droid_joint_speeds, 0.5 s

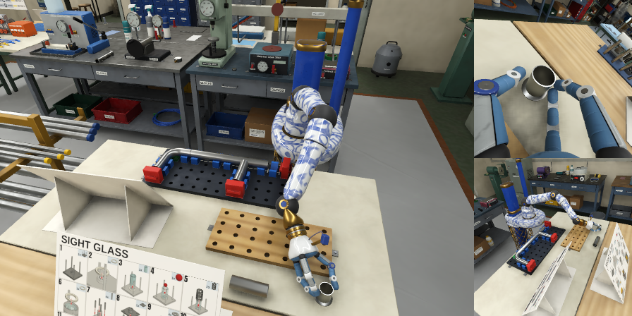R joints -17 71 -30 69 133 45 -33, 834 123 36, 79 46 -41, 50 -86 0, 35, tips 0 -56 147, 9 5 147, -9 5 147. Torso joints 537. Base. Camera 1298 27 818, -77 -21 -60, -26 97 -1

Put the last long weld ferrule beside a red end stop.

[0.00, 0.01, 0.00, -0.02, 0.00, -0.01, 0.01, 0.84, 0.000, 0.034, 0.002, -0.003, -0.002, 0.001, 0.004, -0.002, -0.001, 0.000, 0.000, 0.000, 0.000]
